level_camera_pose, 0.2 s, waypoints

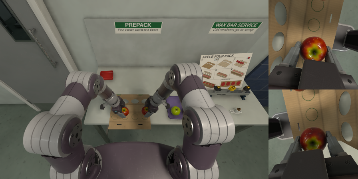R 83 763 384, -34 94 -1, 0 1 100, 66. L -72 761 380, 35 94 0, 0 0 -100, 66. Base. Head 0 53. Camera 863, 0 80 60, 100 0 0
R521691346466594499500501600066 L482690345535594500500500400066 B500500500 E500500

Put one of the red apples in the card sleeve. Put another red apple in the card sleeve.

R520697346467594499500502600063 L482694346546589498500498400063 E500499
